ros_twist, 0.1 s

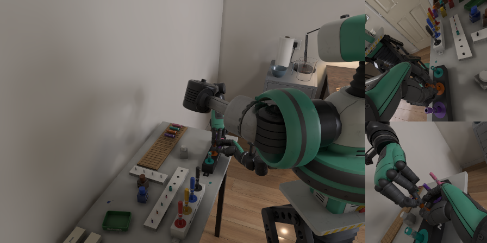R 457 200 73, 44 87 -21, 89 -45 1, 7, tips 17 36 124, 25 59 125, 7 58 125, -11 43 56, -22 42 51. L 463 200 110, -1 0 -100, 99 -16 -1, 3, tips 18 -38 124, 25 -58 127, 6 -55 125, -10 -43 56, -22 -42 51. Base. Camera -469 573 840, 82 -20 -54, -24 -97 0

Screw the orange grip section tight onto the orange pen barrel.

right_twist: {linear: {x: 0.000, y: 0.000, z: 0.000}, angular: {x: 0.00, y: 0.00, z: 0.00}}
right_gripper: {position: 0.000}
right_thumb: {thumb_x: 0.000, thumb_y: 0.000, thumb_z: 0.000}
right_index: {index_x: 0.000, index_y: 0.000, index_z: 0.000}
right_middle: {middle_x: 0.000, middle_y: 0.000, middle_z: 0.000}
right_ring: {ring_x: 0.000, ring_y: 0.000, ring_z: 0.000}
right_little: {little_x: 0.000, little_y: 0.000, little_z: 0.000}
left_twist: {linear: {x: 0.000, y: 0.000, z: 0.000}, angular: {x: 0.02, y: 0.01, z: 0.06}}
left_gripper: {position: 0.006}
left_thumb: {thumb_x: 0.004, thumb_y: 0.019, thumb_z: 0.002}
left_index: {index_x: -0.001, index_y: -0.015, index_z: 0.001}
left_middle: {middle_x: 0.000, middle_y: -0.009, middle_z: 0.003}
left_ring: {ring_x: 0.000, ring_y: 0.000, ring_z: 0.000}
left_little: {little_x: 0.000, little_y: 0.000, little_z: 0.000}
cmd_vel: {linear: {x: 0.000, y: 0.000}, angular: {z: 0.00}}
